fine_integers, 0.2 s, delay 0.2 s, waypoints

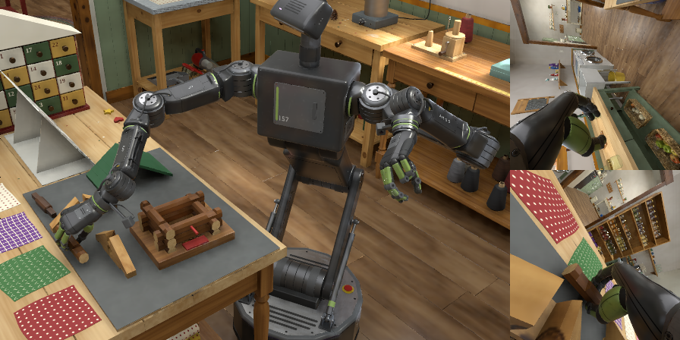R 664 -452 39, -1 -44 -90, 89 -41 19, 21, tips 15 29 124, 24 64 125, 7 64 125, -10 40 62, -21 39 56. L 444 395 310, 35 61 -71, -86 50 0, 35, tips 15 -22 124, 24 -72 126, 6 -72 125, -10 -40 66, -21 -39 59. Base. Camera 1560 492 1049, -77 -34 -54, -40 92 0
66372,-45191,3877,23356,14346,-3388,2059,1482,2850,12389,2385,6384,12508,666,6434,12469,-967,4024,6223,-2069,3944,5633,44386,39460,31026,-12048,20971,4996,3508,1479,-2190,12418,2351,-7159,12550,638,-7238,12503,-996,-4022,6606,-2104,-3919,5940,0,0,0

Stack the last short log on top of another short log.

65557,-44224,9324,23441,14231,-3401,588,1776,5470,11436,2187,5046,12090,599,5350,12009,-963,4071,5794,-2084,4006,5340,44315,39489,31044,-11974,21017,4948,3561,1501,-2153,12428,2353,-7155,12552,693,-7300,12511,-998,-4020,6616,-2062,-3897,5964,2,2,6
